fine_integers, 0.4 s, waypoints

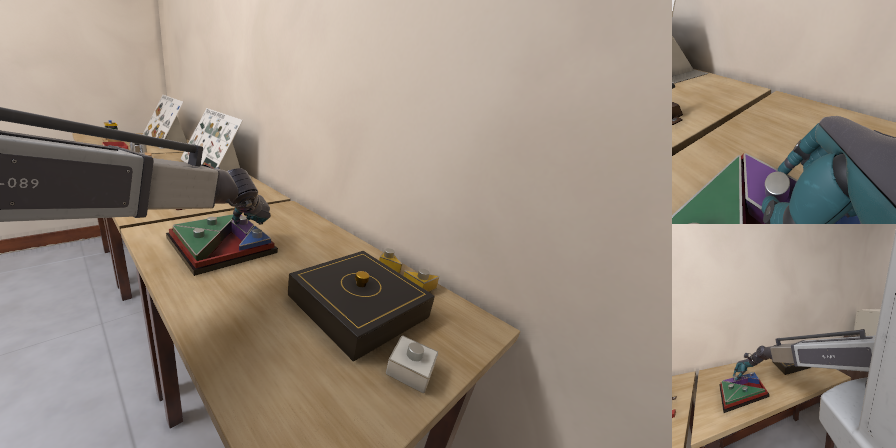R 588 484 59, -23 54 -81, 91 41 2, 9, tips 16 26 121, 16 68 122, 7 32 70, -8 29 65, -17 31 57. Base. Camera 376 -388 448, 48 78 -40, 87 -48 11
58819,48435,5921,-13990,-21699,-4742,875,1616,2607,12148,1555,6766,12250,696,3198,6980,-794,2859,6513,-1749,3072,5719,0,0,0

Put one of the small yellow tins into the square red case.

58829,48411,6084,-13989,-21698,-4744,1544,1509,2159,12148,1456,7232,12250,696,3194,7906,-784,2959,7025,-1752,2971,6426,16,0,0
